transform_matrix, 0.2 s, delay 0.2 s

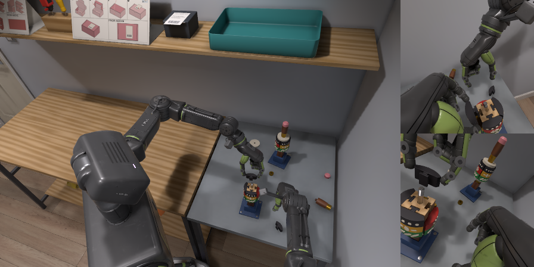R 549 31 908, -15 15 -98, 66 75 1, 40, tips 15 9 124, 15 85 126, 6 43 74, -10 40 66, -21 39 59. L 496 143 980, -22 -30 -93, -80 59 0, 28, tips 15 -17 124, 15 -75 125, 6 -43 73, -10 -40 65, -22 -39 58. Base. Camera 160 -393 1889, 18 67 -72, 92 -37 -11
right matrix: -0.732 0.664 -0.152 0.549 0.648 0.748 0.146 0.031 0.211 0.009 -0.977 0.908; gripper: 0.040; thumb: 0.015 0.009 0.124; index: 0.015 0.085 0.126; middle: 0.006 0.043 0.074; ring: -0.010 0.040 0.066; little: -0.021 0.039 0.059
left matrix: -0.553 -0.804 -0.220 0.496 -0.745 0.595 -0.301 0.143 0.373 -0.002 -0.928 0.980; gripper: 0.028; thumb: 0.015 -0.017 0.124; index: 0.015 -0.075 0.125; middle: 0.006 -0.043 0.073; ring: -0.010 -0.040 0.065; little: -0.022 -0.039 0.058
base: 0.000 0.000 0.000

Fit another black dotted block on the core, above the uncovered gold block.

right matrix: -0.975 0.209 -0.081 0.558 0.208 0.978 0.021 -0.010 0.084 0.004 -0.996 0.844
left matrix: -0.552 -0.804 -0.220 0.499 -0.745 0.594 -0.303 0.135 0.374 -0.003 -0.927 0.976; gripper: 0.025; thumb: 0.015 -0.018 0.124; index: 0.015 -0.074 0.125; little: -0.021 -0.039 0.058
